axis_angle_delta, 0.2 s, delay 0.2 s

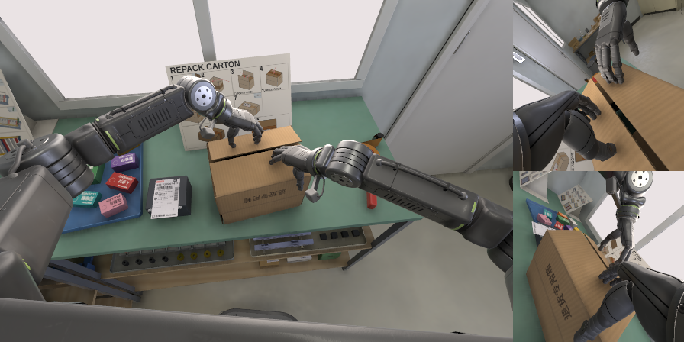R 474 -48 1035, 11 12 -99, 66 73 16, 81, tips 12 -11 103, 18 89 104, 4 88 105, -12 93 101, -23 88 86. L 563 66 1044, 1 0 -100, -29 96 -1, 50, tips 13 -8 104, 16 -71 105, 4 -70 105, -10 -71 103, -23 -73 92. Base. Head 4 56. Camera 124 5 1569, 55 4 -83, 7 -100 0

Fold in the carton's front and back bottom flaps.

right position: 0.5 0.0 -1.7; rotation: -0.75 0.66 0.00 5.0; thumb: 0.0 0.0 0.0; index: 0.0 0.1 0.0; middle: -0.1 0.2 0.0; ring: 0.2 -0.2 0.1
left position: -0.6 -0.2 -2.2; rotation: 0.34 0.60 -0.72 0.6; gripper: 5.1; thumb: 0.0 0.0 0.0; index: 0.4 0.0 0.1; middle: 0.0 0.0 0.0; ring: 0.0 0.0 0.0; little: 0.0 0.0 0.0
base: 0.0 0.0 0.0
